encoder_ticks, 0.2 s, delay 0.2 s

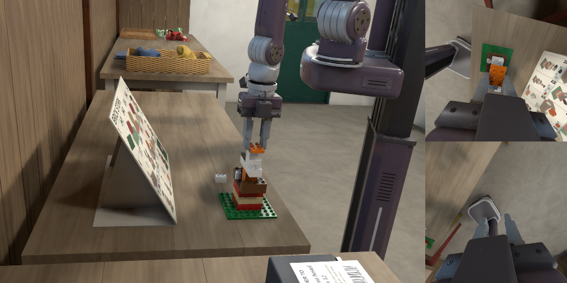R joints 38 -1 33 117 0 32 -18, 285 -361 323, 1 0 -100, -33 -94 0, 37. L joints 49 19 42 116 1 3 63, 231 384 185, 0 0 -100, 92 39 0, 31. Torso joints 797. Base. Camera 142 1306 525, 19 -92 -35, -97 -23 7
2477,2031,2420,3374,2049,2411,1839,37,2604,2265,2526,3363,2063,2082,2764,31,797,0,0,2048

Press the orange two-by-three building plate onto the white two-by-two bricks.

2477,2031,2420,3374,2049,2411,1839,37,2605,2271,2529,3359,2065,2078,2760,0,797,0,0,2048
